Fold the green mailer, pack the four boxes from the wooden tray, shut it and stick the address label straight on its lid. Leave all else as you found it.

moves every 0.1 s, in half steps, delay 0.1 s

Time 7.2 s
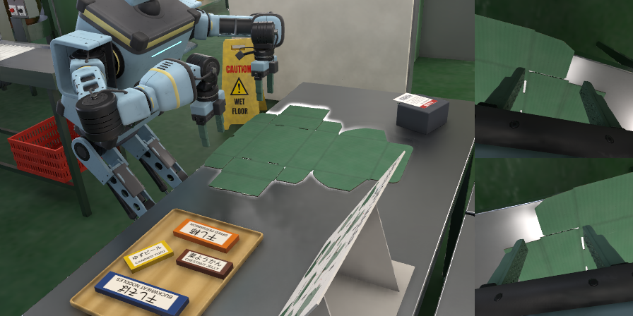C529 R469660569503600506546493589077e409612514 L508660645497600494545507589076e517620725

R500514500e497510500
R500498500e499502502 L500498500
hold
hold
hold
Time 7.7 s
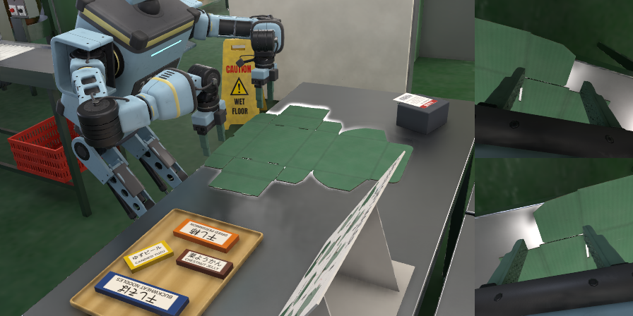C529 R469665569503600506546493589077e408615514 L508665645497600494545507589076e517622725

R500520503 L500520500
R499544504 L498542499
R499554504 L498552499
R499550504 L500548497
R500540503 L500538497
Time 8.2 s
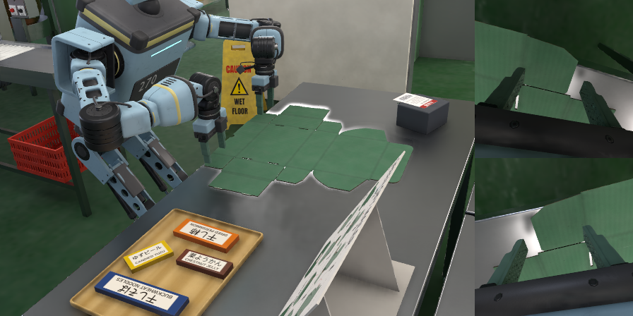C529 R469673569503600506546493589077e408618514 L508672645497600494545507589076e516625725

R502530501 L500530500
R500516500 L500516500
hold
hold
R505508511 L494508491
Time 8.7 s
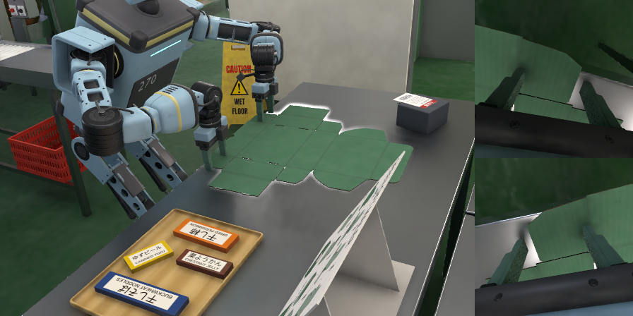C529 R469678570503600505546494589076e409621515 L508677645498600495545506589076e515628725

R509506519 L491506481
R509504519503500500496 L491504481496502502497
R505500513 L495500489
R503490507504500498500 L497490493
R501478506e498486496 L497478493496500502500
